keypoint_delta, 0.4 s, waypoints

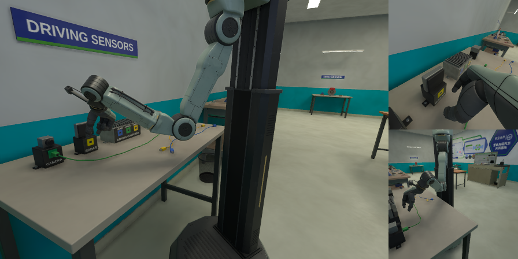R -431 242 789, -43 90 6, 16 1 99, 27, tips 19 24 149, 20 89 150, 8 52 90, -13 48 79. Base. Camera 351, 1 26 96, 100 -3 0

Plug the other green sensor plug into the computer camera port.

R539488621577523495547518486t500500500i500500500m500500499r500500500 B500500500
